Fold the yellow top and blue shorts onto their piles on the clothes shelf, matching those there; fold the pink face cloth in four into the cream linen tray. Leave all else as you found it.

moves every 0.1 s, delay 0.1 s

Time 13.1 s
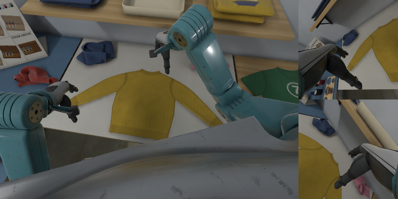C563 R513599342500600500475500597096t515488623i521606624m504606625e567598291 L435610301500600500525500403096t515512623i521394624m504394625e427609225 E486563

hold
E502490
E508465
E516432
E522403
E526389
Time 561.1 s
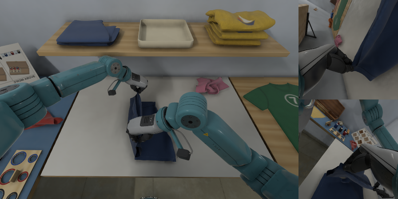C550 R491609299484599503403483517000t513539625i518552626m504553626e577603268 L487625370492593535401495491000t513462625i522451625m503450626e422565300 E500550

R528519497500505501500e521508467 L517509500501501503500
R526519498500505501500 L515510500501501504500
R524519498500505502500 L515511500501501504500
R522520497500505502500 L515511500501500504500
R520521497500505502500 L513512500501500504500
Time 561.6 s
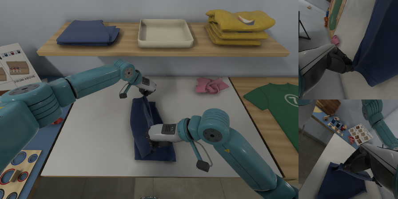C550 R506619298480598506406479527000t513539625i518552626m504553627e587607251 L497630369486592536401488492000t513462625i522451625m503450626e431566301 E500550

R518521498500505502500 L512512500502501504500
R516522498500505501500 L511512501
R514521498500505501500 L510512501501501503500
R512520498500504502500 L508512500501501503500
R510519498500503502500 L507511500501501503500
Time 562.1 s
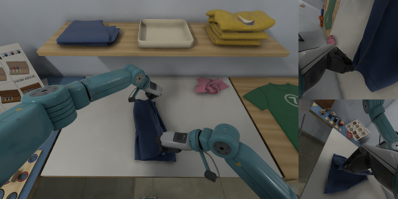C550 R514629298478597509409476535000t513539625i518552626m504553627e595606239 L503636369481591538402483493000t513462625i522451625m503450626e441568301 E500550

R508518498500503501500 L505510500
R507516498500503500500 L504508501501500502500
R505513498500502500500e505498492 L504507501501500502500
R504510498500502501500 L503506501
R502507498
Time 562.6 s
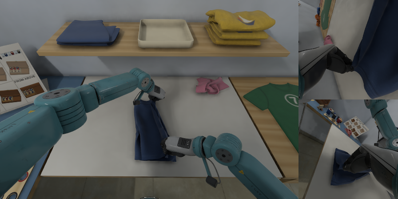C550 R518636298477597511411474539000t513539625i518552626m504553627e598605232 L506640368479590539402480493000t513462625i522451625m503450626e447569300 E500550

hold
hold
hold
R502502498 L500501501500500501500
R504503498 L501502502
R508505497499500501500 L503503503500501502500
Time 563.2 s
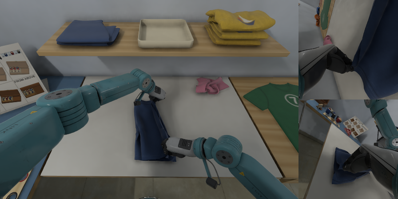C550 R519637298476597512412474540000t513539625i518552626m504553627e598604231 L506640368478590539402479493000t513462625i522451625m503450626e449570300 E500550

R511506497 L504503504
R511506497500501502500 L505503504501500502500
R511507497 L504504504501500503500
R510508497499501502500 L503504503
R510509497 L502504503500500502500
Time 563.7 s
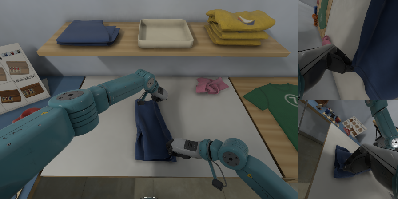C550 R523639297475596513413472540000t513539625i518552626m504553627e602602228 L509642370476589539403476494000t514462625i523451625m503450626e457569298 E500550

R510510497499501501500 L502505504
R510510498 L501505503e530495491
R508509498 L500504501501500501500e520496493
R506507498499500500500 L498503501
R503505497
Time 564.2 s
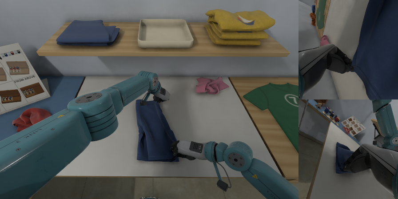C550 R528643298473595513414470541000t512539625i518552626m504554627e605600227 L511644370474589539403475494000t514462625i523450625m503450626e469567295 E500550

hold
hold
hold
R498503497 L496501502
R496503498 L495500502500500501500
R494502499499501501500 L494500502e489502504
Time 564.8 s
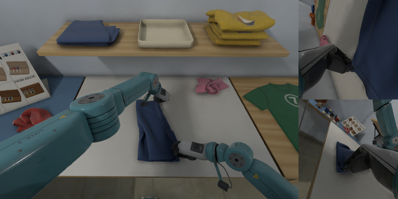C550 R529644298473595513414470541000t512539625i518552626m504554627e606600227 L511644370474588539404474494000t514462625i523450625m503450626e470567295 E500550

R494502500 L494500502
R494502500 L493501501
R495502500 L494500500
R497502499
hold
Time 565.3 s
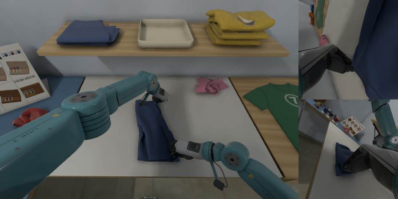C550 R526644299472595513415469542000t513539625i518552626m504553627e603601227 L510644370473588539404474494000t514462625i523450625m503450626e463569297 E500550

hold
L499501501501499500500
R501503499t504515494i503491496m500496496 L499501501501499499500t502484494i498508497m501502498
R502503499t503500498i503504500m500505498 L499501500501500499500t501499498i499492501m501491499
R503503499t502490499i502514500m500512499 L500501500501500498500t501510499i499486500m501485499
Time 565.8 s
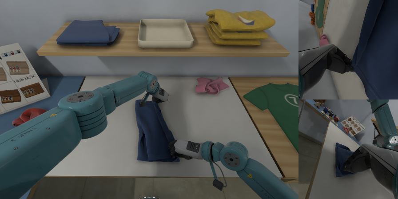C550 R525644299472595513415469542000t513539625i518552626m504553627e603602227 L510644370473588540404474493000t514462625i523450625m503450626e461569297 E500550

R504502499t502487500i501515500m500512500 L502502499501500497500t501512499i499483500m500485500
R505502500e506496501 L503502498502500496500i499487498
R507501501t500495500i500504500m500503500 L504501498502501496500t500505500i500494499m500497500
R509501501 L505501499502501496500t500501500
R511500500m500499500 L507500499502500496500i500501500
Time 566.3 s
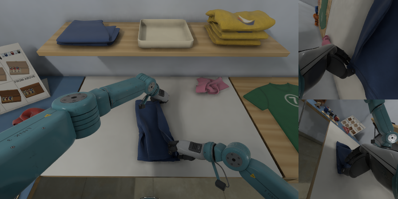C550 R528645299472595513415469542025t515527624i521567626m504567625e605600227 L511645369478588542402480493025t515473624i521433625m504433625e457571298 E500550

R514500500 L509500499503499496500
R515500500 L509500499503499496500
R515500500 L509500499502500496500
R514500500 L507500499502500496500
R512499500500500499500 L506499499502500496500
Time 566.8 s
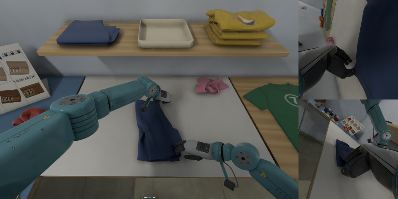C550 R535644299472595513415469542025t515527624i521567626m504566625e610596227 L515645369484588546401487491025t515473624i521434625m504433625e455572297 E500550

R509498500 L503498499501499497500
R507496501500501499500 L502496498500498498500
R506493501 L501494498500498498500
R506490501500501499500 L501492498499498498500
R505488501499501499500 L500490498
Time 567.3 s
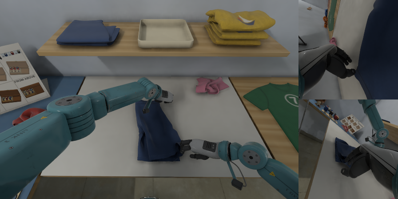C550 R539643299473595513415470543025t515527624i521567626m504566625e613593226 L517643368488587547401492489025t515473624i521434625m504433625e452573298 E500550

R504487502499501499500 L501488497499499498500
R503486503 L501488497
R502487502500501499500 L500489498499499499500
R501488502 L500490498500499499500
R501490501 L500491498500499499500
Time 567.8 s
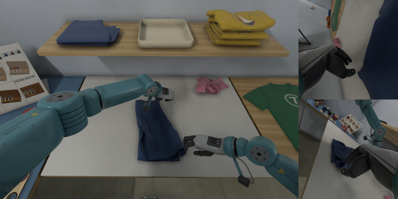C550 R542637300475596513415472544025t515527624i521567626m504566625e616591227 L518638367489588546401495487025t515473624i521434625m504433625e448571299 E500550

R500491501e504495504 L501493498499499499500
R500494501 L501495499
R500497501 L500497499
hold
R500499500
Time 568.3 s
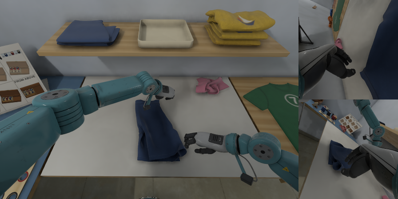C550 R542632300476596513415472545025t515527624i521567626m504566625e617589228 L518634366490589545401496486025t515473624i521434625m504433625e445570300 E500550

hold
hold
hold
R497498501501500501500
R492493504504499504500
R487487507507499508500
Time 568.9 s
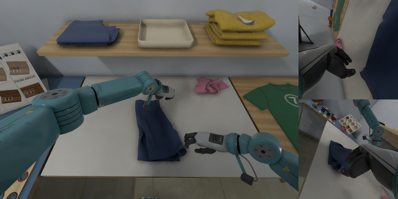C550 R542632301475596513415472545025t515527624i521567626m504566625e617589228 L518634366490589545401496486025t515473624i521434625m504433625e445570300 E500550

R484482509510499511500e498502501
R481477512512499513500e499502502
R480471515515501515500e497503503
R481465519518504517500e495505502
R485461523519507517500e494506502
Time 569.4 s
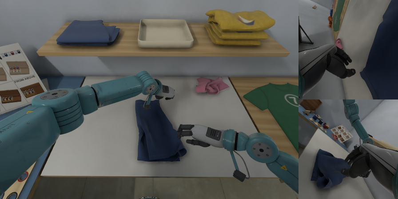C550 R532621307457585530423448536025t515527624i521567626m504566625e615591229 L518634366490589545401496486025t515473624i521434625m504433625e445570300 E500550

R491461527518510517500e493507504
R498463532515513516500e494507508
R505467535512516514500e494506510
R511472537509518513500e493506511
R517479538505520510500e492506512
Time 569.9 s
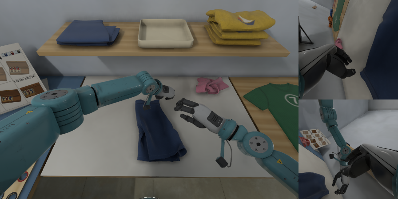C550 R529600323446557562448419529025t515527624i521567626m504566625e613593232 L518634366490589544401496486025t515473624i521434625m504433625e445570300 E500550

R522489540500523507500e492506513
R524498538496523504500e492505514
R524510533492522501500e493505514
R522520527487520497500e493504515
R518529521482517493500e493504516
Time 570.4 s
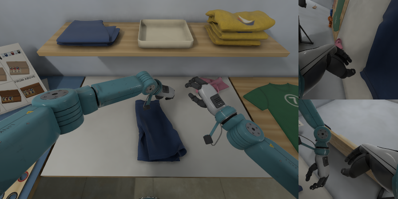C550 R540596343467554578472416546025t515527624i521567626m504566625e609596239 L518634366490589545401496486025t515473624i521434625m504433625e445570300 E500550

R512536513479512491500e493503516
R506538505477506490500e494501516
R500533500477501491500e496498518
R495526497478496492500e498495520
R492522495479493493500e498494520
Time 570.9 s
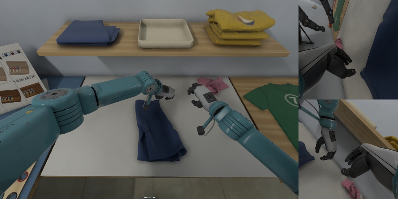C550 R547615348490582557472443577025t515527624i521567626m504566625e606597248 L518634366490589545401496486025t515473624i521434625m504433625e445570300 E500550

R491518492481491494500e499494519
R490515489483490495500e499494517
R490511488484489496500e499494516
R490507488486489497500e499494514
R491506488488490498500e499495512
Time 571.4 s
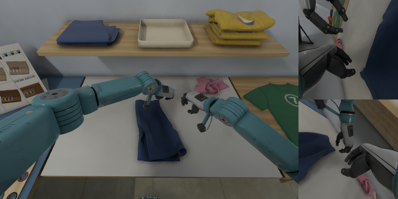C550 R543624343494596528456472585025t515527624i521567626m504566625e605594257 L518634366490589544401496486025t515473624i521434625m504433625e445570300 E500550

R492504489490491498500e499495510
R494502491492492498500e499496508
R496501493495494499500
R497500495497496500500
hold
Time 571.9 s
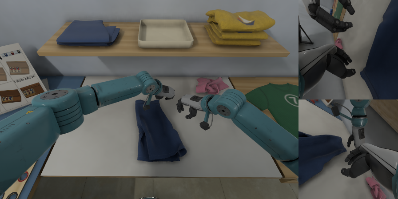C550 R539627337495600509440490580025t515527624i521567626m504566625e605592262 L518634366490589545401496486025t515473624i521434625m504433625e445570300 E500550

hold
hold
R500500501t500497500i500503500m500504500 L497500500500498500500t500504500i500496500m500496500
R500500502t500491500i500508500m500509500 L494499501499496499500t500509500i500491500m500491500
R499500503499501500500i500508500 L491499501498495498500
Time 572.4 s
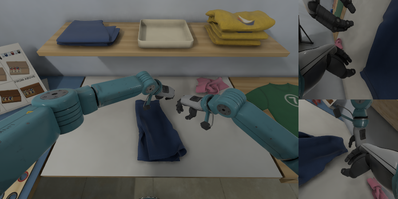C550 R538627336495600507439491579026t515526624i521567626m504567625e605592262 L518634366489589544401496485026t515474624i521433625m504433625e445570300 E500550

R499500503 L489499501497494498500
R498501504 L486499501496492498500
R498501506500501499500 L484498501496491498500
R496501508499502499500 L482498501496489498500
R494501509 L481499501495488497500e485498501
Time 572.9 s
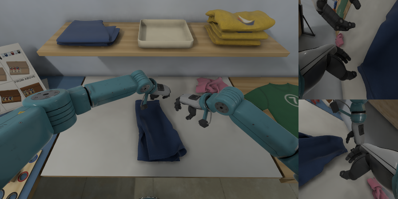C550 R537627338495600506440492579042t515518624i521575626m504575625e603592264 L512634366488591539403498474042t515482624i521425625m504425625e439570300 E500550

R493502510499502500500 L481499502495488497500
R492502512 L481499502495488497500
R491502512500502499500 L482499502494487497500
R491502513500502499500 L483499502494487497500
R490502513499502500500 L485499503495488497500
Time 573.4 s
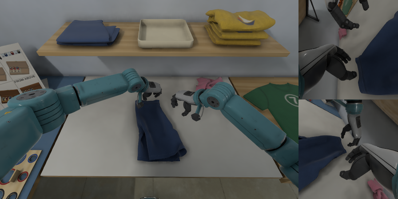C550 R534628344496600505443494582042t515518624i521575626m504575625e597593269 L501633367485595526412500452042t515482624i521425625m504425625e432570300 E500550

R490503513499502500500 L485500503495488497500
R489503514500502499500 L486500502495487497500
R488503515500502499500 L486500502495487497500
R486503517499503499500 L486500503496488496500
R483504518499504499500 L486501504496488496500
